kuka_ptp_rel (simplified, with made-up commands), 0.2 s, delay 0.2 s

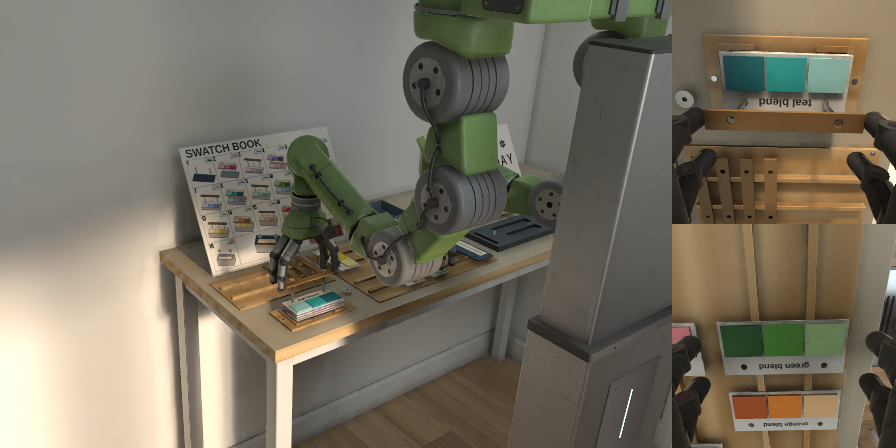R joints -10 -25 59 68 134 128 -37, 435 -136 45, 0 0 -100, -100 -3 0, 125, tips 18 -70 147, 18 70 147, -18 70 147, -18 -70 147. L joints 0 -12 38 87 120 147 32, 448 199 70, 0 0 -100, -2 100 0, 117, tips 18 67 146, 18 -66 146, -18 -64 147, -18 61 147. Torso joints 756. Base. Camera -585 902 711, 73 -56 -39, -59 -81 4

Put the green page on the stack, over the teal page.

R: PTP_REL {A1 -0.04, A2 0.32, A3 -0.87, A4 -0.01, A5 0.57, A6 -0.91, A7 0.61}
R: GRIP(124.5)
L: PTP_REL {A1 0.01, A2 0.57, A3 -1.61, A4 0.16, A5 1.46, A6 -1.88, A7 1.45}
L: GRIP(101.0)
L: SET_thumb({thumb_x 0.0, thumb_y -4.9, thumb_z 0.8})
L: SET_index({index_x 0.0, index_y 6.9, index_z 1.4})
L: SET_middle({middle_x 0.0, middle_y 6.6, middle_z 1.0})
L: SET_ring({ring_x 0.0, ring_y -6.3, ring_z 1.0})
